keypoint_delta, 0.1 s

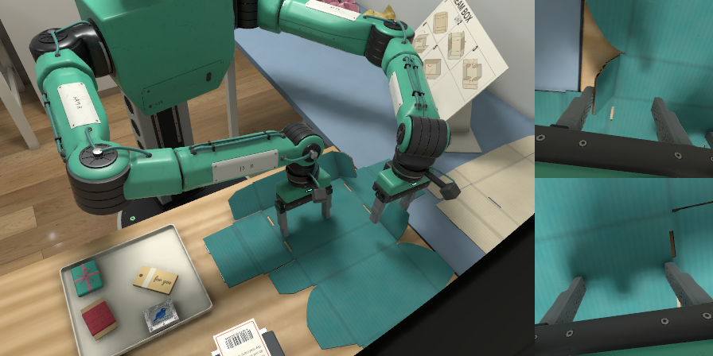R 92 769 565, 10 98 -19, -88 0 -47, 100. L 270 715 554, -7 100 -4, -88 -8 -47, 72. Base. Camera 1585, 1 74 67, 100 -1 0

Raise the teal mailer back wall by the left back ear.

R499513499503500504496499498 L490497492503501502496500498 B500500500
